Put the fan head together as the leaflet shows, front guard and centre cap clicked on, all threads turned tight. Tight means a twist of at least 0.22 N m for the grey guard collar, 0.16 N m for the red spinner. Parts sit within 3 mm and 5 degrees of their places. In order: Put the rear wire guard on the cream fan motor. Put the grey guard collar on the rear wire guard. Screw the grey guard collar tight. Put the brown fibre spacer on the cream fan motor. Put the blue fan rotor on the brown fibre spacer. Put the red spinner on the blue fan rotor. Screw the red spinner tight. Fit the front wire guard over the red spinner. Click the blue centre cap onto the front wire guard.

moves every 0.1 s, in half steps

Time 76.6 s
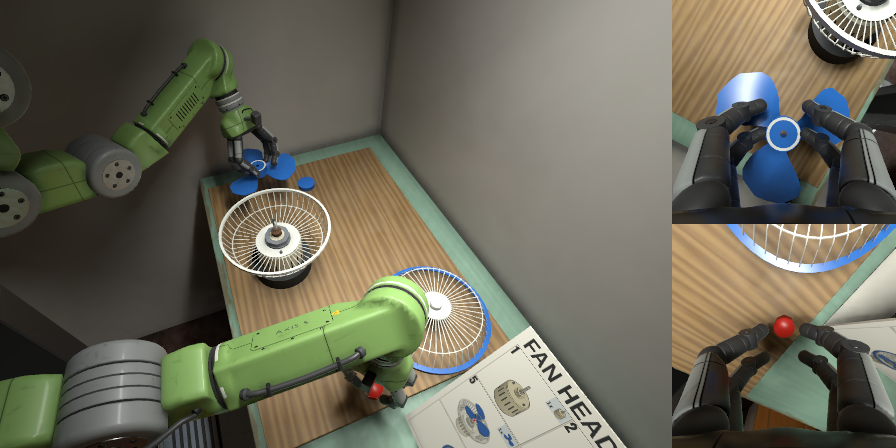C550 R517661297500600500586500449033t519476647i518525647m482525647r482475647e443598273 L453643422533591474437500422039t519527647i518473647m482472646r482528646e392607375

L570386493500456500500m500506499
L580398469500462500500
L588410445500468500500
L589422425500470497500
L582430410500470497500m500506499r500494499
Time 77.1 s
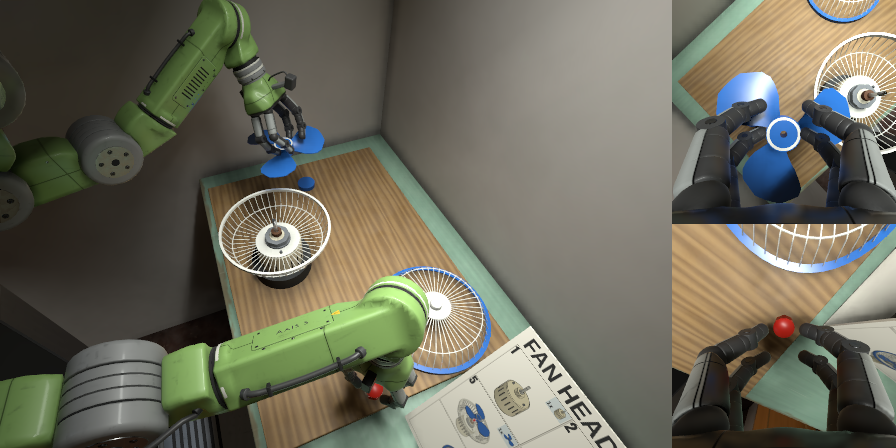C550 R517661297500600500586500449033t519476647i518525647m482525647r482475647e443598273 L475620410539591485465500406039t519527647i518473647m482472646r482528646e398597374

L570444394499472499500
L558454380499472499500
L538468374499472499500m500507499
L517484377500472500500
L494502391500474500500
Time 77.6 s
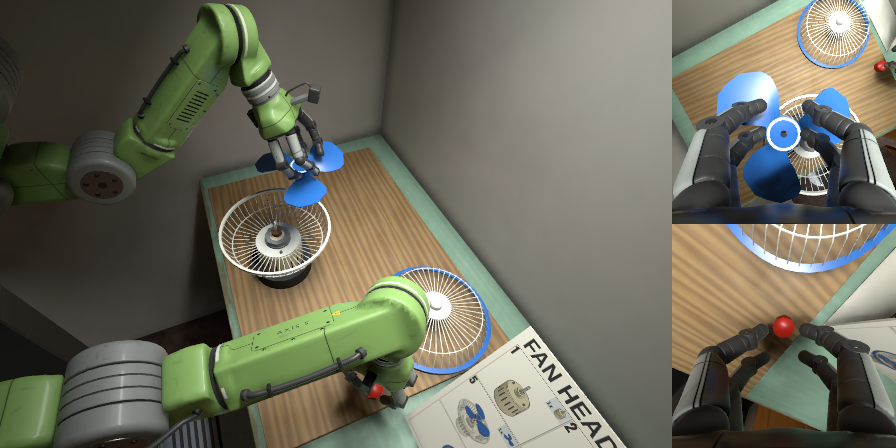C550 R517661297500600500586500449033t519476647i518525647m482525647r482475647e443598273 L486612380542591496490501401039t519527647i518473647m482473647r482528646e400599364

L474518407499476499500r500493499
L456534432499480499500
L446548460497482500500
L444554481499486501500r500493499
L449552495499488501500
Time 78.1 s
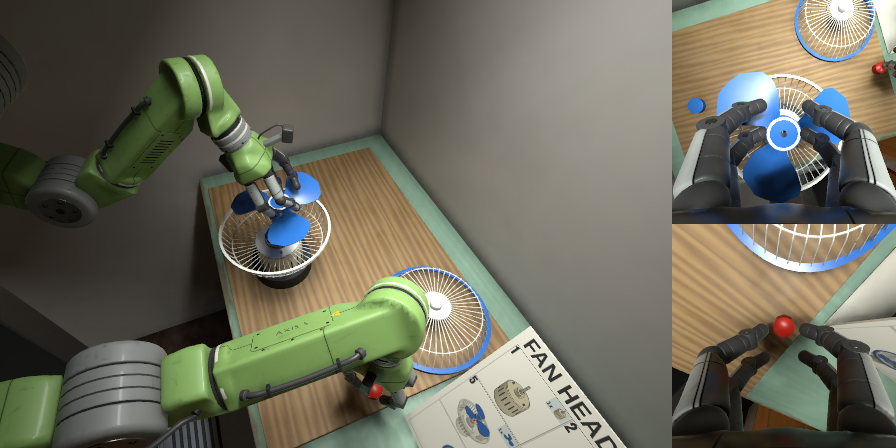C550 R517661297500600500586500449033t519476647i518525647m482525647r482475647e443598273 L475622368543590503506501400039t519527647i518473647m482473647r482528647e385606358

L462538500499492501500
L480518502r500492499
hold
Lm500507499
hold
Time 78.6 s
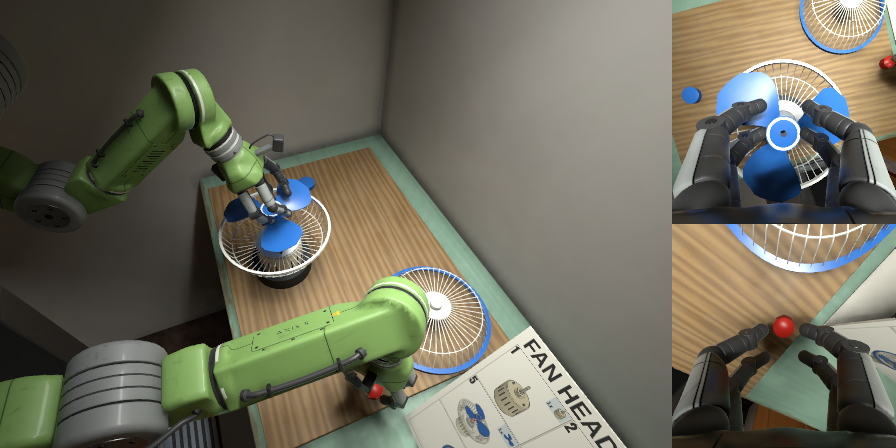C550 R517661297500600500586500449033t519476647i518525647m482525647r482475647e443598273 L471626368542591504509500400039t519527647i518473647m482472647r482527647e380609357

Lr500492498
Lm500508498
L497500500
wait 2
L497498500m500509498
hold
L497500500r500493497
L499506499m500509497
Re500498500 L499512499e500514500
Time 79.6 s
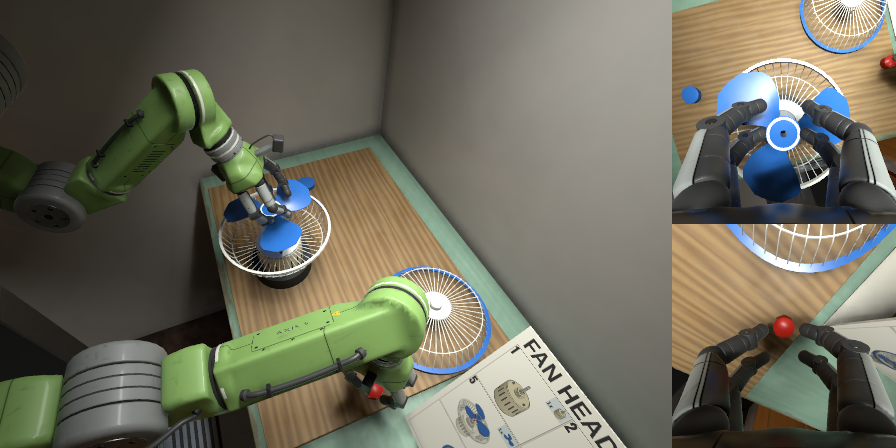C550 R517661297500600500586500449033t519476647i518525647m482525647r482475647e443598273 L471626369542591504509500400039t519527647i518473647m482472647r482527647e379609357

Re500496500 L499514499r500492498e503518500
L500512500
L499510499
L497508500m500508498r500491498
L497506500
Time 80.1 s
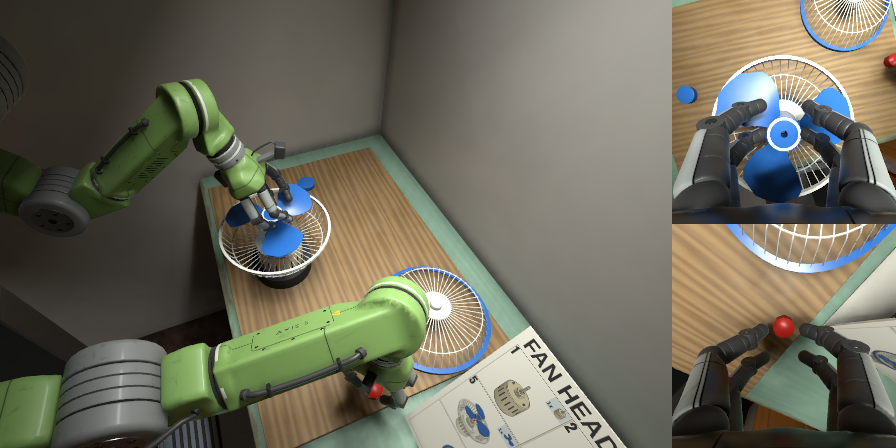C550 R517661297500600500586500449033t519476647i518525647m482525647r482475647e443598273 L471629368542591504509500400039t519527647i518473647m482473646r482528646e379612357

hold
hold
Lr500490498
R497498500500504500500 L499502499m500508499
R497498500500524500500 L497516500
R499500499500546500500 L497532500
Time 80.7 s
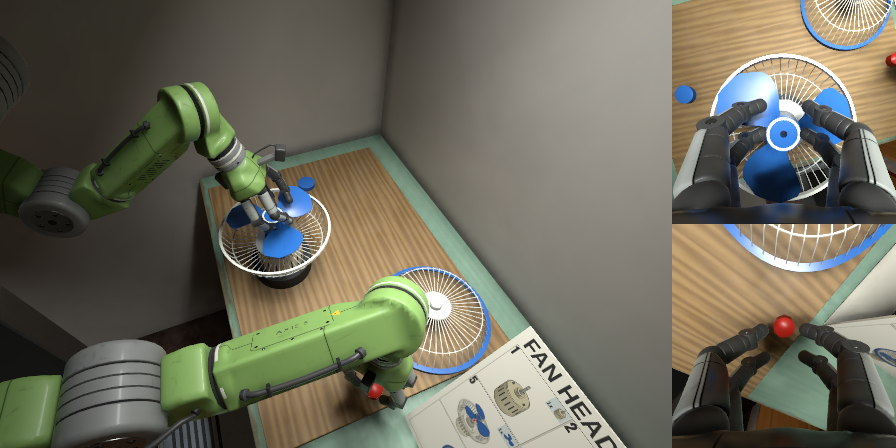C550 R517661297500600500585500447033t519476647i518525647m482525647r482475647e443598273 L471631368542591504509500400039t519527647i518473647m482473647r482527646e379612357

R500500500500570500500 L497536500
R499498501500584500500 L497526500t500503500i500497500m500506498r500494499
R499498501500578500500 L497512500t500508500i500492500m500499499r500501500
R497498500500560500500 L497502500t500508500i500492500m500497499r500502500
R499498499500534500500 Li500494500m500496499r500503500
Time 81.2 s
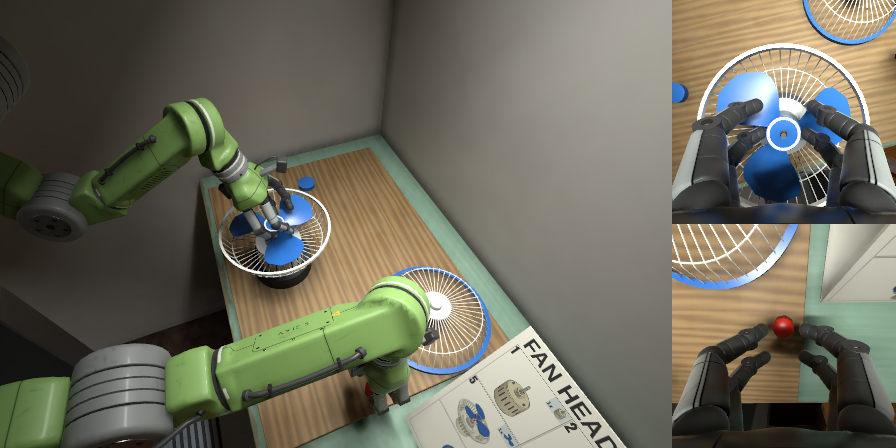C550 R517661297500600500539500408033t519476647i518525647m482525647r482475647e443601274 L471637369542591504509500400048t519532647i518469647m482471646r482528646e377615356

L499494499m500496499r500504500
L499474499m500495500r500506500
R497500500 L501454501t500501500i500498500m500495501r500506500e520488504
L510448510m500496501r500505500
L523456522t500501500
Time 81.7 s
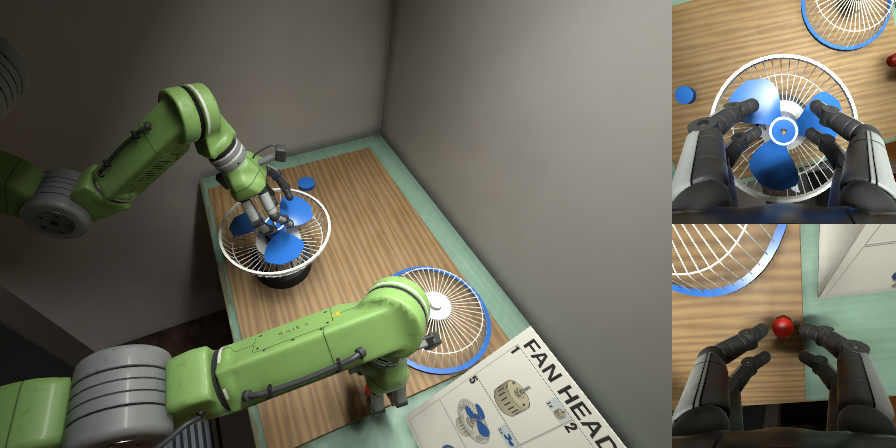C550 R517661297500600500529500404033t519476647i518525647m482525647r482475647e443601274 L472631369542591504509500400056t519536647i518464647m482465646r482535646e380612357

L547464544500500500500
L566470567m500499500
L575480592
L571490609
L555508624
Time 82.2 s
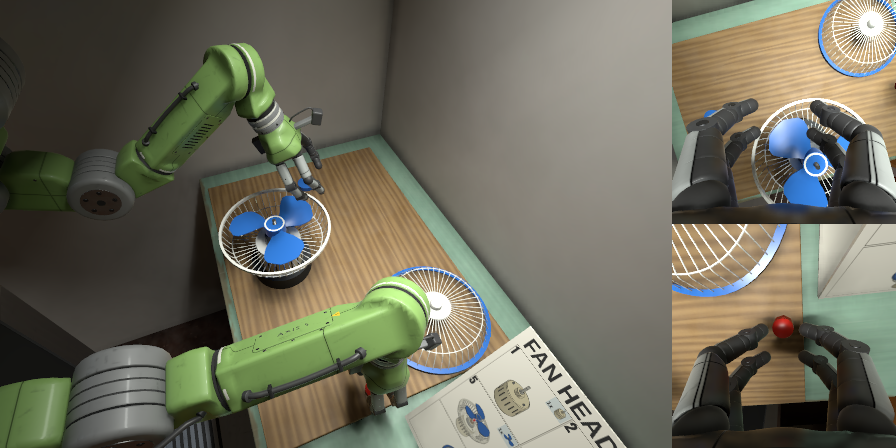C550 R517661297500600500530500404033t519476647i518525647m482525647r482475647e443601274 L488624388541591503509499400058t519536647i518463647m482463647r482537646e400606364

L538526629502500496500
L515546628
L497560623
L479576615503498497500
L467588605503498497500
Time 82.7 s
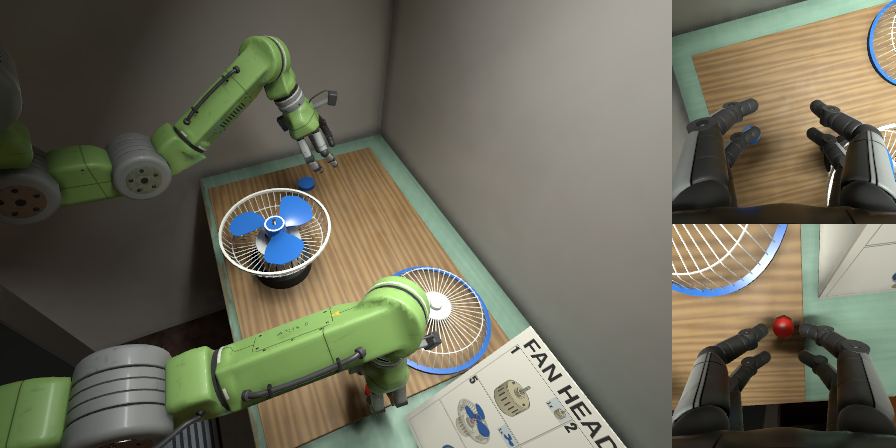C550 R517661297500600500530500404033t519476647i518525647m482525647r482475647e443601273 L492636419542591503508499400058t519537647i518463647m482463647r482537646e407608376

L455598586
L449598569
L454584548503500497500
L464562531
L478534515
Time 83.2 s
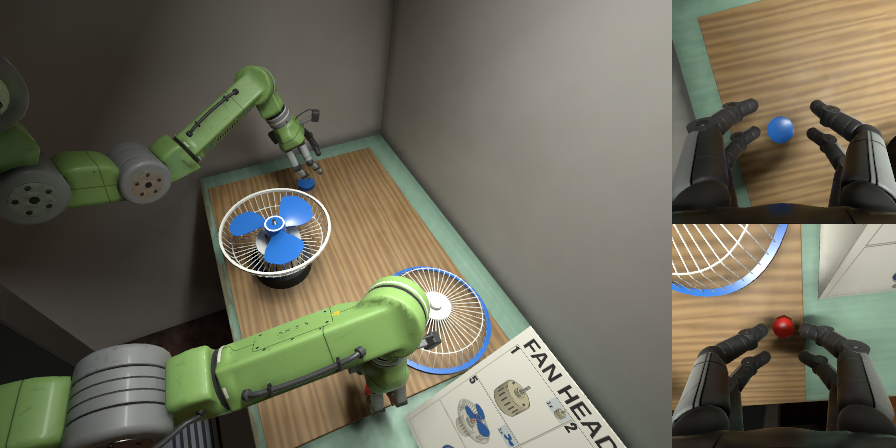C550 R517661297500600500530500404033t519476647i518525647m482525647r482475647e443601273 L482657436544590503508499400058t519537647i518463647m482463647r482537646e402616379

hold
L499500499
hold
hold
hold
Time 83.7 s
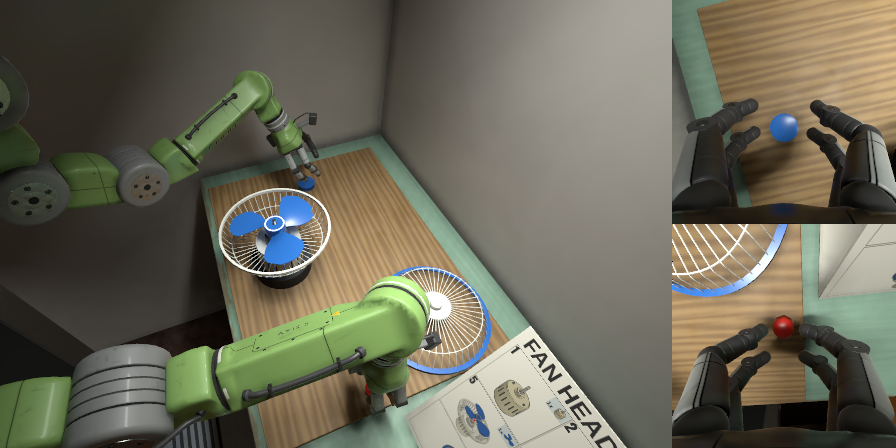C550 R517661297500600500530500404033t519476647i518525647m482525647r482475647e443601274 L481659436544590504509500400058t519537647i518463647m482463647r482537646e401617379

R499522499e500500500 Le500486500
R499544499
R499550499
R499542499
R499530499
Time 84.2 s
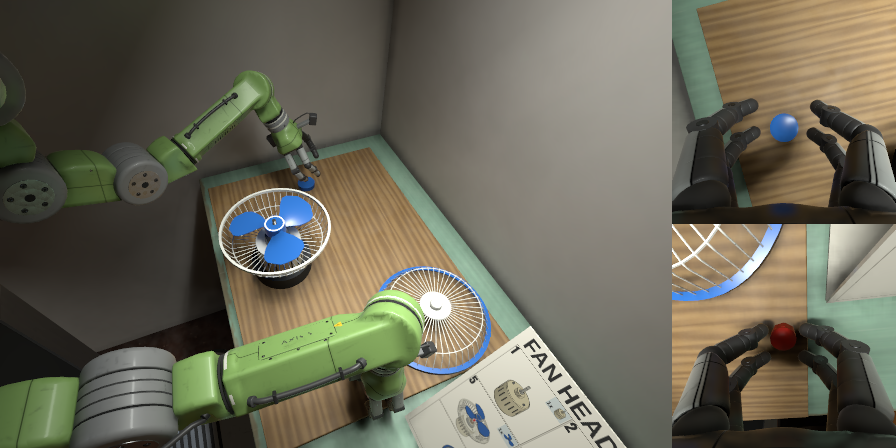C550 R517670297499600500530500405033t519476647i518525647m482525647r482475647e443604274 L481659436544590504509500400058t519537647i518463647m482463647r482537646e401615379

R499524499
R499514499
R499504499
hold
Rt499503500i500497500m500497500r500504500
Rt499505500i500495500m500495500r500506500
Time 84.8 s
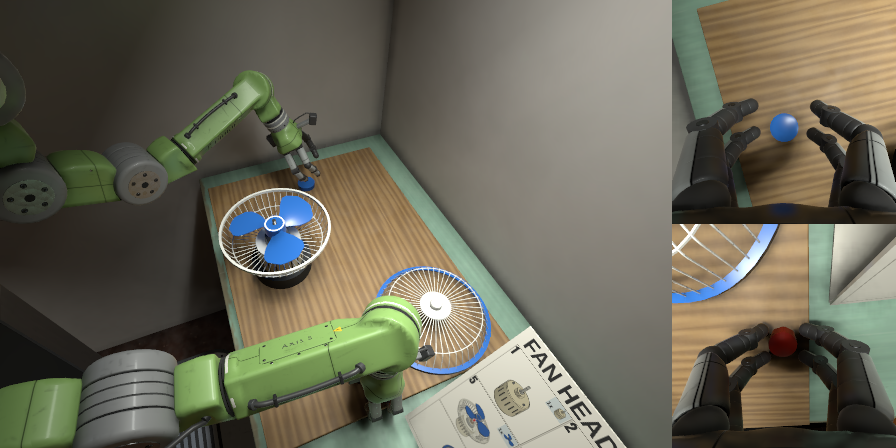C550 R517673297500600500530500404032t519476647i518525647m482525647r482476647e443605273 L481659436544590504509500400058t519537647i518463647m482463647r482537646e401615379

Rt500505500m500495500
Rt500505500i500495500m500495500r500506500
Rt500505500i500495500m500495500r500506500
Rt500505500i500495500m500495500r500506500
Rt500505500i500495500m500495500r500506500
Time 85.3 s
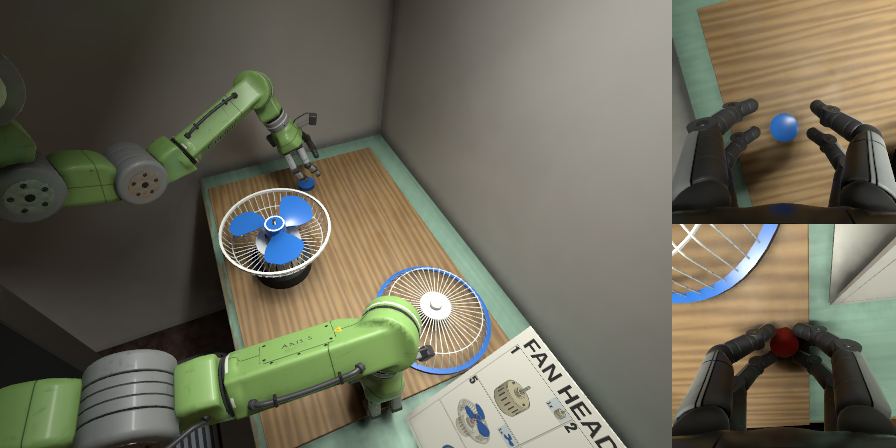C550 R517673297500600500530500404017t518484647i518517647m482517647r482485647e443605273 L481659436544590504509500400058t519537647i518463647m482463647r482537646e401615379

Rt500505500i500495500m500495500r500506500
Rt500501500i500495500m500499500r500506500
Rt500502499i500497499m500496499r500504498
Rt500506498i500492497m500491497r500508496
Rt500509496i500488494m500486494r500512494
